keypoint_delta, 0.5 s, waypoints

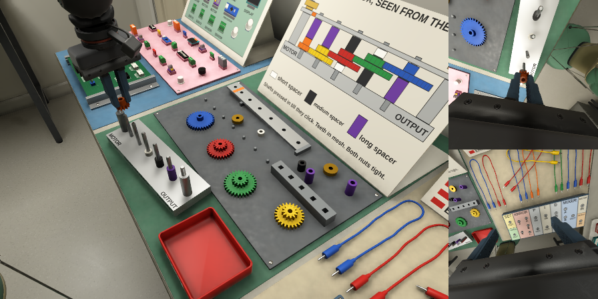R 227 202 84, 0 100 0, 51 0 -86, 110. L -227 366 535, 0 100 1, -76 0 -65, 14. Camera 485, -3 70 72, 100 4 0

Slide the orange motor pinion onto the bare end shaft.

R500500500 L499507499510500509488500491
